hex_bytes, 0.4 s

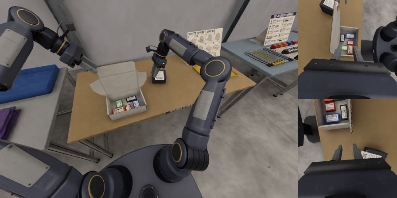R 34 427 552, -29 95 -14, -32 4 95, 33. L -260 285 408, 55 82 15, 32 -4 -95, 36. Base. Head -18 52. Camera 622, 0 79 62, 100 0 0

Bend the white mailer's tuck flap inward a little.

9E68B291F7E18147F5B9182B50C90981980E818BAB800800800800800
